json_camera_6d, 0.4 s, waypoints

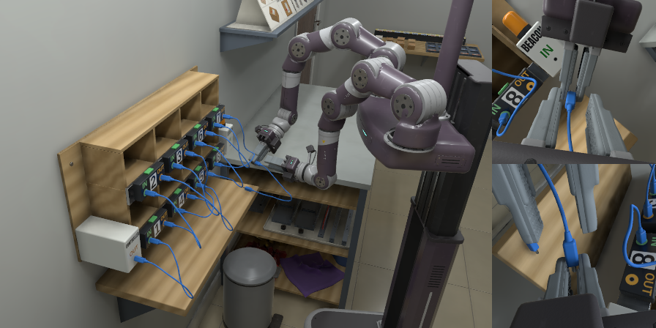R 31 -14 1654, -58 77 -25, -37 -53 -76, 12. L 90 -6 1621, -80 -24 55, 37 52 77, 30. Base. Camera 902, 3 -87 -48
{"right": {"position": [0.031, -0.014, 1.654], "rotation": [0.723, 0.346, -0.598, -0.374, -0.531, -0.760], "gripper": 0.012}, "left": {"position": [0.090, -0.006, 1.621], "rotation": [0.472, -0.819, 0.327, 0.373, 0.521, 0.767], "gripper": 0.030}, "base": [0.000, 0.000, 0.000]}

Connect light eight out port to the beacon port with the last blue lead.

{"right": {"position": [0.030, -0.014, 1.654], "rotation": [0.723, 0.345, -0.598, -0.375, -0.531, -0.760], "gripper": 0.000}, "left": {"position": [0.053, 0.001, 1.633], "rotation": [0.473, -0.819, 0.326, 0.373, 0.521, 0.768], "gripper": 0.022}, "base": [0.000, 0.000, 0.000]}
